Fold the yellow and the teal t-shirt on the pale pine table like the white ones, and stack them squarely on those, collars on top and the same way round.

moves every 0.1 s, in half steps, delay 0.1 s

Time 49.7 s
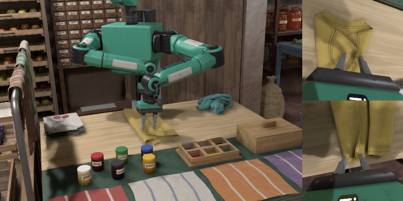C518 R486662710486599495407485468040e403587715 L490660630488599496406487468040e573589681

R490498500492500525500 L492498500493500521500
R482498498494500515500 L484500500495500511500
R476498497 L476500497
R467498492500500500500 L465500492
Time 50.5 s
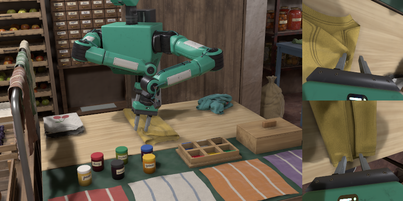C518 R475662707471595490410469469040e403582715 L479660626476597492409475468040e570592679

R470496489500500498500 L469496491
R480482489502500492500 L477484491501500494500
R486466489506500485500 L485472493502500490500
R490458490506500483500 L489462495503500488500e467474484
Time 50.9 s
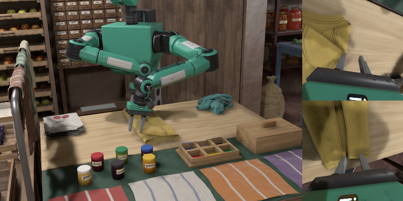C518 R471660704475596491409473469040e398581715 L475659624478597493408477468040e565592677

R494458488504504482500 L495460497502502490500e474476488
R500466490503516486500 L500466500502514490500
R504474493500528490500 L508476502500528492500
R506482493500532492500 L514480503500534492500
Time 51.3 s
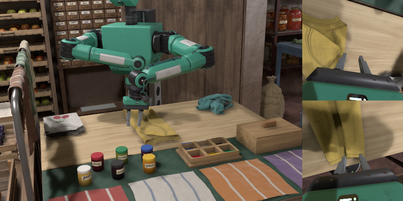C518 R470652701485599495404485475040e389579717 L474652623485599496405484474040e560588675

R506482493499534494500 L519482506500534492500
R506482491499536494500 L523482507500534492500
R508484494500534492500 L527484508499534494500
R508486494498534491500 L529484507499534494500
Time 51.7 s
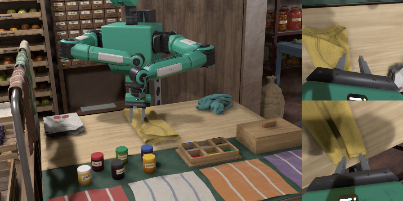C518 R472648699490600499400490503040e387580717 L479648624490600499401490502040e562586675

R508488494498534491500 L531486507500534492500e510488502
R506490493500534492500 L531486507498534491500
R506492493500534492500 L531490507498534491500
R508492492499534494500 L529494509500534492500
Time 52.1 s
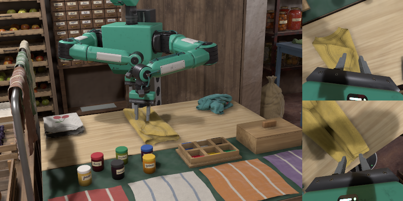C518 R473646697496600500404496528040e386580717 L486646625496600499404496527040e565583677

R508494492499532494500 L523494507500534492500
R508496494499532496500 L521494505499534494500
R506498493498534498500 L520496504501532496500
R506500493498534498500 L517498506500532498500
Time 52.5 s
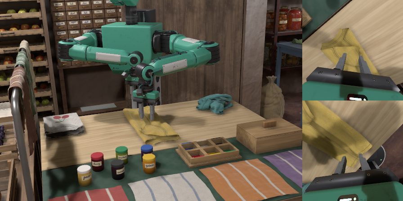C518 R475646696499600500412499547040e386581717 L490645626500600500412500547040e566583677

R506500493498532498500 L515500506500532500500
R504500493500532500500 L513500505500532500500e511498507
R504500493500532500500 L515500506500532500500e507494504
R506502493500532500500 L515500506500532500500e509502504
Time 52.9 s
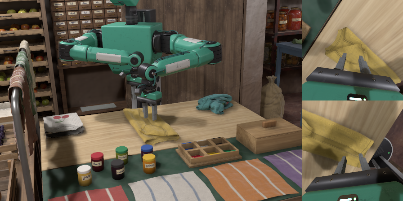C518 R476646693500600500428500569040e388581717 L494646626500600500428500569040e570583679

R505504495500530500500 L513502505500532500500e507506504
R505504495500530500500 L511504505500530500500e505502503
R506504493498530500500 L511504505500530500500
R506504493498532500500 L511504505500530500500
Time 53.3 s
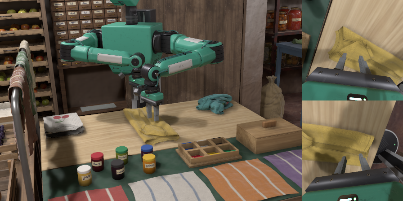C518 R478647691500600500445500584040e389582716 L497647627500600500445500584040e572583680

R506506493500530500500 L511506507500530500500
R505508495500530500500 L511506507500530500500
R503508495500528500500 L509506504500528500500
R502504498500518500500 L505504503500518500500
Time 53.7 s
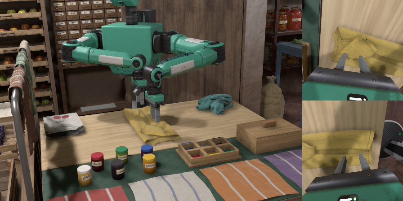C518 R479649690500600500463500593040e391583716 L499649627500600500462500593040e574584681

hold
R500498502
hold
R498500502498498500540 L500498502500500500540
R498508502498498500540 L500506502500500500540
